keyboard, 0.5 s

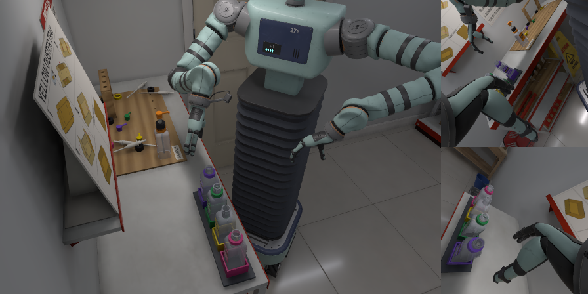R -67 635 757, -7 100 1, -29 -1 -96, 73, tips 12 -4 105, 18 82 106, 4 82 105. L 291 697 764, 0 100 0, 100 0 4, 81, tips 13 10 103, 18 -89 104, 3 -90 105. Base. Camera 879, 1 65 76, 100 -1 0

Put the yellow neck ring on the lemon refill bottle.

R> a62 r13 w100 i1 e2 j1 x1
